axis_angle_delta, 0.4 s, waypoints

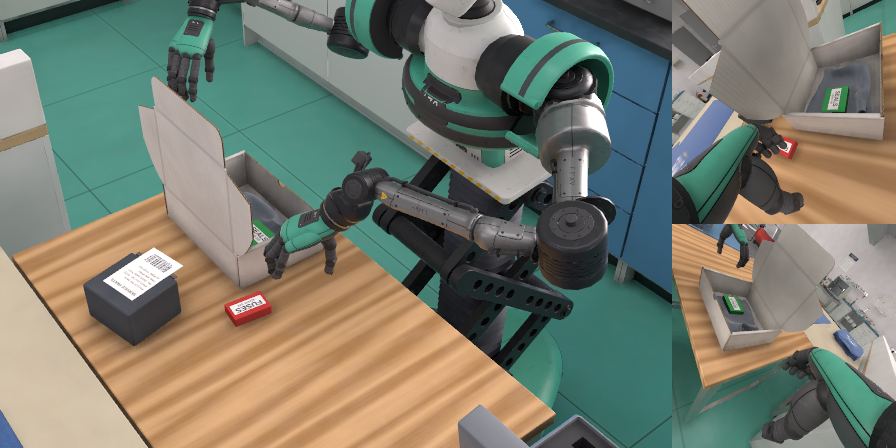R 330 -498 154, 8 5 -100, 80 59 10, 80, tips 15 -1 124, 21 94 125, 4 94 125, -13 95 122, -27 95 107. L 435 40 98, -2 -2 -100, -72 69 0, 67, tips 15 -6 125, 21 -88 125, 3 -88 125, -13 -88 122, -27 -88 109. Base. Camera 1076 1022 1144, -45 -63 -63, -81 59 0

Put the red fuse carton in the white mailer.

right position: 0.0 0.0 0.0; gripper: 8.0; thumb: 0.0 0.0 0.0; index: 0.0 0.0 0.0; middle: 0.0 0.1 0.0; ring: 0.0 0.0 0.0; little: 0.0 0.0 0.0
left position: 5.5 3.0 -1.9; rotation: -0.06 0.05 -1.00 17.5; thumb: 0.0 0.0 0.0; index: 0.0 0.0 0.0; middle: 0.0 0.0 0.0; ring: 0.0 0.0 0.0; little: 0.0 -0.2 0.0
base: 0.0 0.0 0.0
